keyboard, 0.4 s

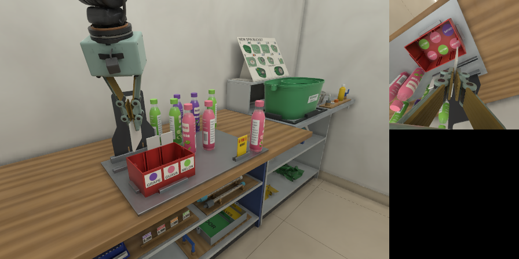R -184 189 574, -1 95 32, -100 0 -3, 3. Camera 383, -1 35 94, 100 3 0

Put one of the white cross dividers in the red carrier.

> d24 r1 s15 q16 x2
